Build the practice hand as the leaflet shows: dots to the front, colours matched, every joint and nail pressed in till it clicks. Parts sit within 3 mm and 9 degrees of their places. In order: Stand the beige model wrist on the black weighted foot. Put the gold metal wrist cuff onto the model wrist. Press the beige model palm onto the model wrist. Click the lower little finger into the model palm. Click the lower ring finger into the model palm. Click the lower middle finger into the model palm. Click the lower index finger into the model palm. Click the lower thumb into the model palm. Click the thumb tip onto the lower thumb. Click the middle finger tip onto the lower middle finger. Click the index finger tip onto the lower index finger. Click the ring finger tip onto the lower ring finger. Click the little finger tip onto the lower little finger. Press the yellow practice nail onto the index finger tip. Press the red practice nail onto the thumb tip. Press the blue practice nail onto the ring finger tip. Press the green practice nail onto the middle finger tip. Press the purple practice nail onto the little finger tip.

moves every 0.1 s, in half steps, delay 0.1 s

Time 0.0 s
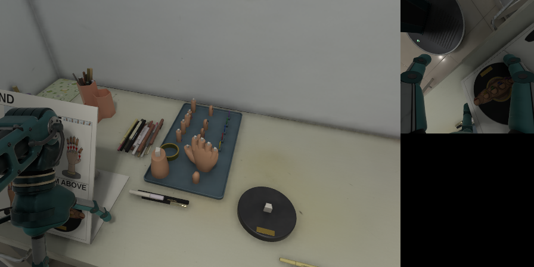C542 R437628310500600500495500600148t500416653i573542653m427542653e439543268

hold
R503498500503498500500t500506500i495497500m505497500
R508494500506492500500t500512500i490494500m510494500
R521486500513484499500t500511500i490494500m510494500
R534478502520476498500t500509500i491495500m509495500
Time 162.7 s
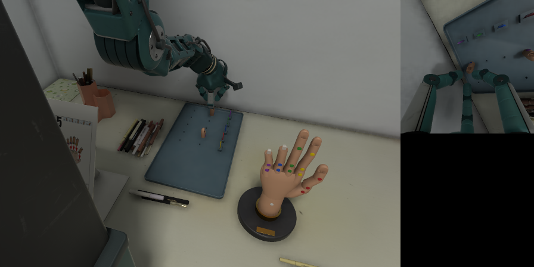C542 R515623428506596527409517461022t500481652i517510653m483510653e477541350

hold
R501502498t500499500
R501506498498500499500i501501500m499500500
R503512499
R503522502
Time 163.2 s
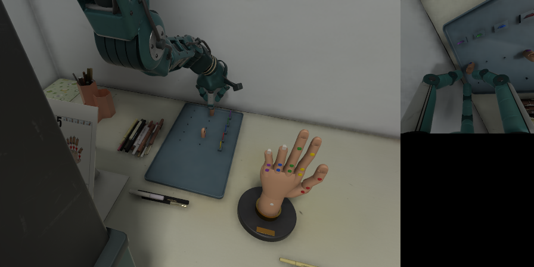C542 R516623428507596527409517461023t500480652i517510653m483510653e477541350

R506532501499500497500
R504536500
R501534498
R501526498
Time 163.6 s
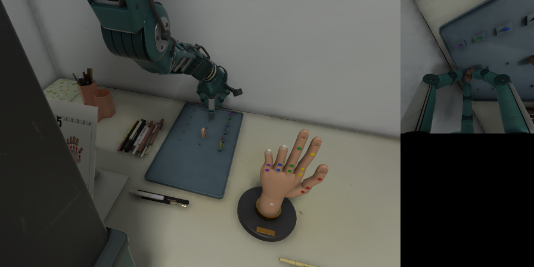C542 R517629428508596526410518461024t500480652i518510653m482510653e478539355

R500516500
R500508500
hold
hold
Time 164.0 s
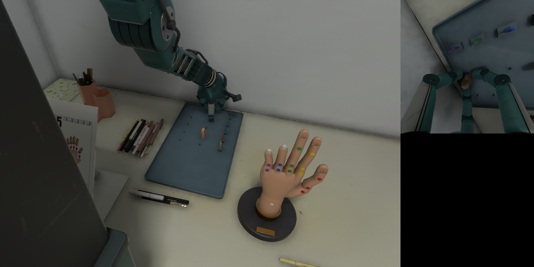C542 R517633428508596527410518461024t500480652i518510653m482510653e480537359

hold
Rt500505500i495497500m505497500
hold
Rt500505500
Rt500505500i495497500m505497500
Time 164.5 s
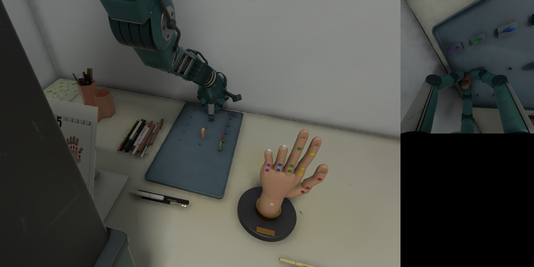C542 R517633428508596526410518461016t500484652i514508653m486508653e480537360

Rt500503500i499500500m501499500
Rt500508496i489493494m511493494
Rt500516490i478488485m522487485
Rt500522485i471483477m529483477
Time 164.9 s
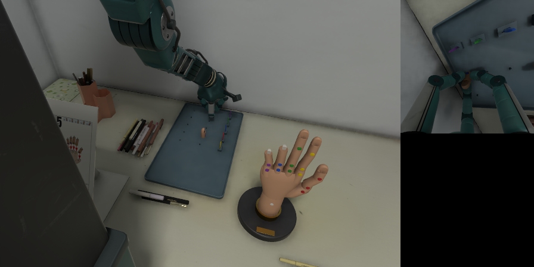C542 R517633428508596526410518461012t500487652i512507653m488507653e480537360

Rt500521487i472484478m528484478
Rt500520488i473484479
Rm527484479
hold
hold
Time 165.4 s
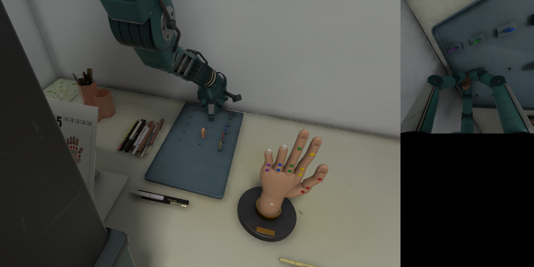C542 R517633428508596526410518461010t500488651i512507652m488507652e480537360

R502488501
R501474498500502500500
R503452490500506500500
R503436479499508502500
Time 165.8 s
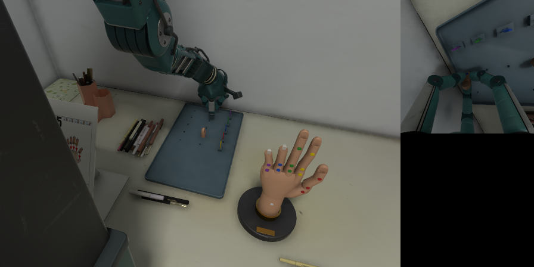C542 R517630428508596526409518462010t500488651i512507652m488507652e479538357

R506430462498514503500
R509434443497522505500
R513434425494532506500
R519432410494538506500
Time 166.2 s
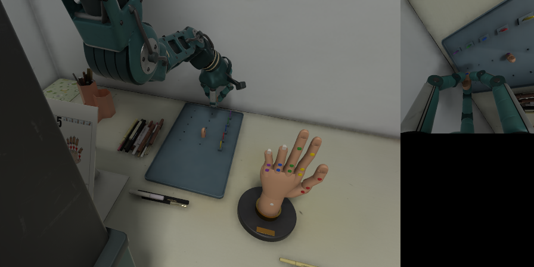C542 R518615419509597524405515473010t500488651i512507652m488507652e475543343

R522432397494542506500
R522436393494546506500
R523438391494548506500
R525440392494548503500
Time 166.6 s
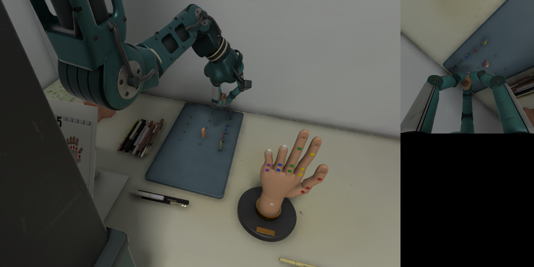C542 R523601398511598518401511502010t500488651i512507652m488507652e470545330

R526442390494548503500
R526444389495548502500
R528444390495550502500
R528444390495550502500
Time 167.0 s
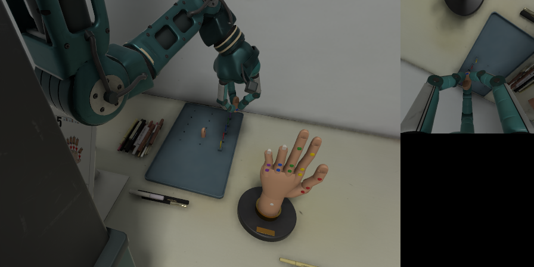C542 R528589375513598511407509534010t500488651i512507652m488507652e466545322

R528444390496550500500
R531446389496552500500
R532446392495552497500
R535448398495552497500
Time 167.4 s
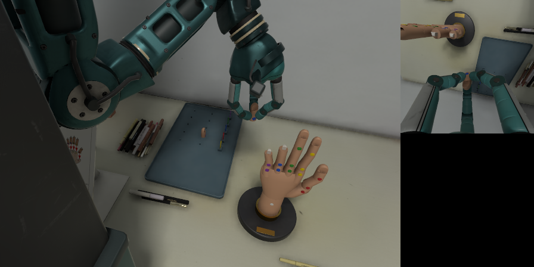C542 R533578352515599505424509565010t500488651i512507652m488507652e464545321

R533456413496546500500
R534464432496540500500
R534476453496534500500
R533488470497528501500
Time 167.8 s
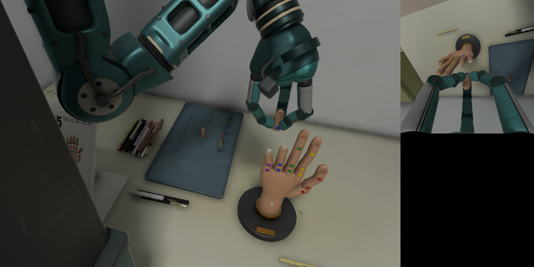C542 R540569336516599498447510584010t500488651i512507652m488507652e468545325

R523502483497518501500
R514510492497510501500t500519489i472485479m528485479
R505510496i472485479m528485479
R501506498i472486479m528485479
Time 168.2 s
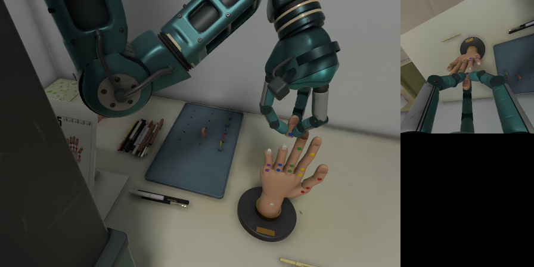C542 R544570333515599495457511590010t500488651i512507652m488507652e474545327

Ri472486479m528485479
R500502500i472486479m528485479
Ri472486479m528485479
Ri472486479m528485479
Ri472486479m528485479
Ri472486479m528485479
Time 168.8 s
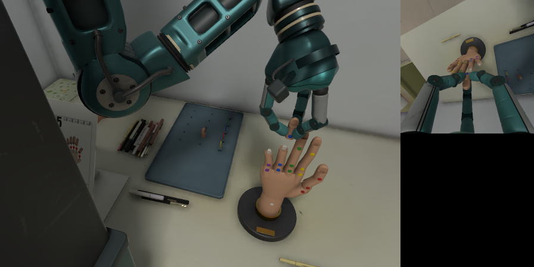C542 R544570332515599495457511590010t500488651i512507652m488507652e474545327

Ri472486479m528485479
R500502500503498499500i472486479m528485479
R499506502507496499500i472486479m528485479
R497508501509494500500i472486479m528485479
R498508499507494499500i472486479m528485479
R498510499504496500500i472486479m528485479
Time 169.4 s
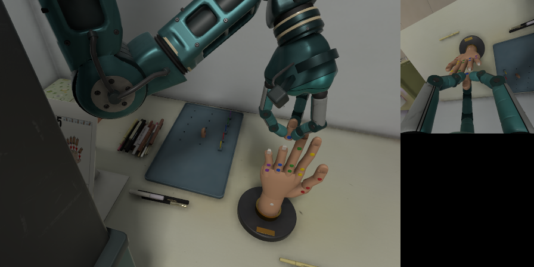C542 R544571333515599499455508589010t500488651i512507652m488507652e473545326

R500510500i472486479m528486479
R500512500i472486479m528486479
R500512500i472486479m528486479
R500512500i472486479m528486479
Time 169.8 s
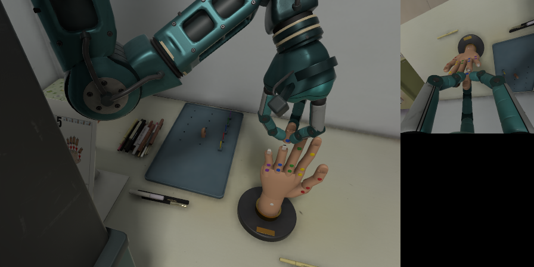C542 R544573333515599502453506588010t500488651i512507652m488507652e471545326

R500510500i472486479m528486479
R500510500i472486479m528486479
R499510502i472486479m528486479
R499510502i472486479m528486479
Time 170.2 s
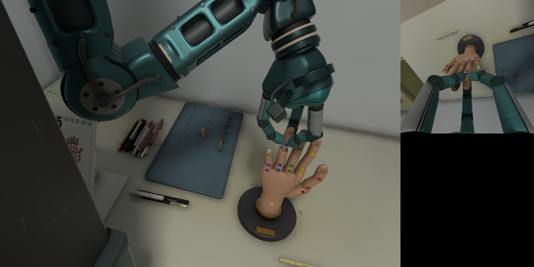C542 R544576333515599502453506588010t500488651i512507652m488507652e470545325

R500512500i472486479m528486479
R500512500i472486479m528486479
R500512500i472486479m528486479
R500512500i472486479m529486479
